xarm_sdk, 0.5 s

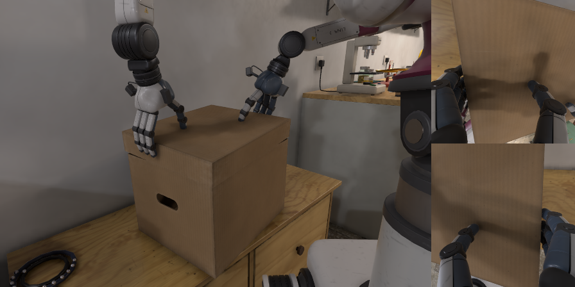R 490 253 328, 3 47 -88, 85 -48 -22, 107, tips 0 -54 147, 23 70 145, 0 70 145, -23 71 145. L 325 479 320, 32 -12 -94, 75 -57 33, 107, tips 0 55 148, 23 -70 145, 0 -70 145, -23 -70 145. Camera -296 308 492, 95 7 -31, 7 -100 -3
right.set_servo_cartesian([490.1, 252.8, 327.9, -165.7, -24.6, 54.7])
right.set_gripper_position(722)
right.move_thumb(0.0, -54.5, 147.3)
right.move_index(23.0, 69.9, 145.1)
right.move_middle(0.0, 70.3, 145.1)
right.move_ring(-23.0, 70.7, 144.7)
left.set_servo_cartesian([324.9, 478.9, 319.6, 160.8, -5.1, 54.7])
left.set_gripper_position(724)
left.move_thumb(0.0, 55.4, 147.5)
left.move_index(23.0, -69.9, 145.1)
left.move_middle(0.0, -69.8, 145.3)
left.move_ring(-23.0, -69.6, 145.4)

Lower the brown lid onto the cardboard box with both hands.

right.set_servo_cartesian([491.5, 260.7, 319.3, -164.2, -22.9, 55.1])
right.set_gripper_position(623)
right.move_thumb(0.0, -51.4, 148.0)
right.move_index(23.0, 57.9, 148.1)
right.move_middle(0.0, 58.0, 148.1)
right.move_ring(-23.0, 57.1, 148.7)
left.set_servo_cartesian([338.8, 476.9, 312.2, 161.7, -2.8, 54.6])
left.set_gripper_position(623)
left.move_thumb(0.0, 52.9, 148.2)
left.move_index(23.0, -56.8, 148.1)
left.move_middle(0.0, -56.9, 148.3)
left.move_ring(-23.0, -57.6, 148.4)
